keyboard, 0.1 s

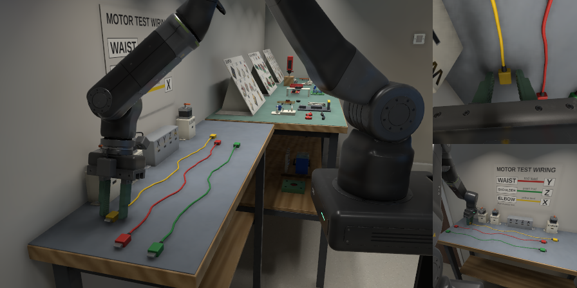R -218 345 652, -8 96 -25, 95 0 -32, 35. Camera 362, 0 29 96, 100 1 0

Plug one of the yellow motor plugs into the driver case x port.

> x35
